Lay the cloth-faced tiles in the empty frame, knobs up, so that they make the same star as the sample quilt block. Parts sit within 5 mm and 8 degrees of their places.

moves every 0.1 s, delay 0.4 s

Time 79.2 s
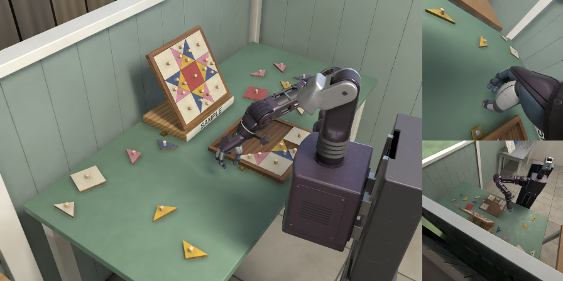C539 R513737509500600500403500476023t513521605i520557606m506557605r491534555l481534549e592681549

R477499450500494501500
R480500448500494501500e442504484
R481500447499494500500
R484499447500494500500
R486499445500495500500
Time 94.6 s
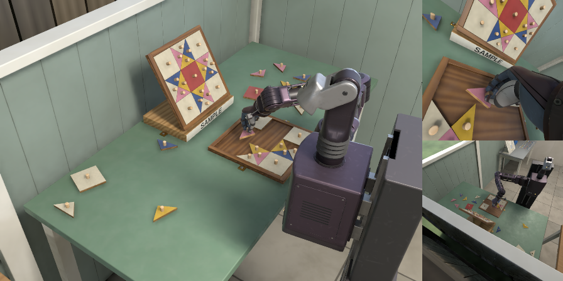C539 R538734561500600500455500589005t513532604i520550605m505550605r491535550l482534545e619684539

R518508520501509500500
R510510512501506499500
R504509505
R500507501500501500500
R499505499
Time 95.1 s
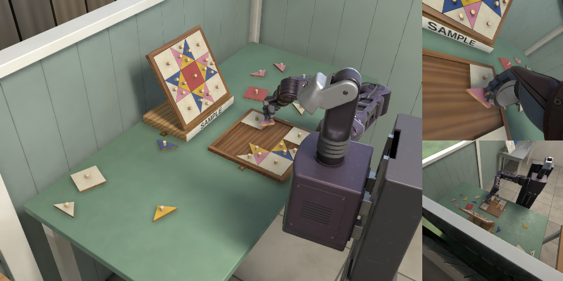C539 R556736578499600500472500596005t513532604i520550605m505550605r491535550l482534545e627687533

hold
hold
Rt500505499i499497499
hold
hold
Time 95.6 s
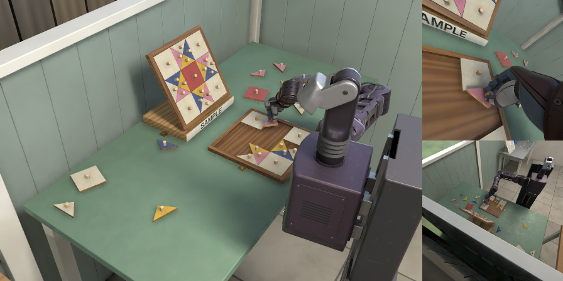C539 R558740580500600500476500597005t513532604i520550605m505550605r491535550l482534545e627687533

hold
R499500500
R498500500t500504499m500498500
hold
hold
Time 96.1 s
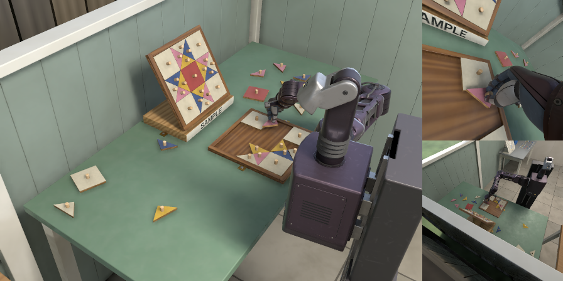C539 R558740580500600500476500597005t513532605i520549605m505550605r491535550l482534545e627687533

Rr500500501
hold
hold
R500502498
R500504497
